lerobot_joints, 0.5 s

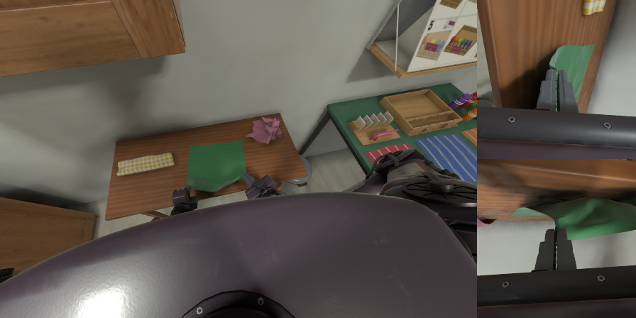R joints 35 51 -123 116 66 -26 36, 338 -92 823, 80 39 -46, -44 90 0, 2. L joints -1 48 -83 122 73 -39 -69, 335 155 824, 79 1 -61, 61 1 79, 2. Torso joints 766. Base. Head -12 63. Camera 114 -13 1457, 44 -9 -89, -20 -98 0
{"right_j1.pos": 34.7, "right_j2.pos": 50.6, "right_j3.pos": -123.4, "right_j4.pos": 116.2, "right_j5.pos": 65.7, "right_j6.pos": -25.7, "right_j7.pos": 36.5, "right_grip.pos": 2, "left_j1.pos": -1.3, "left_j2.pos": 48.1, "left_j3.pos": -83.0, "left_j4.pos": 122.0, "left_j5.pos": 72.7, "left_j6.pos": -38.6, "left_j7.pos": -68.9, "left_grip.pos": 2, "t1.pos": 766.4, "forward.pos": 0.0, "left.pos": 0.0, "turn_left.pos": 0.0, "pan.pos": -11.5, "tilt.pos": 63.1}

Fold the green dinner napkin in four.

{"right_j1.pos": 30.8, "right_j2.pos": 50.5, "right_j3.pos": -122.2, "right_j4.pos": 116.0, "right_j5.pos": 67.0, "right_j6.pos": -24.2, "right_j7.pos": 34.2, "right_grip.pos": 4, "left_j1.pos": -6.0, "left_j2.pos": 47.6, "left_j3.pos": -80.1, "left_j4.pos": 122.8, "left_j5.pos": 72.2, "left_j6.pos": -37.9, "left_j7.pos": -70.9, "left_grip.pos": 3, "t1.pos": 767.0, "forward.pos": -0.1, "left.pos": 0.1, "turn_left.pos": 0.0, "pan.pos": -11.5, "tilt.pos": 63.0}
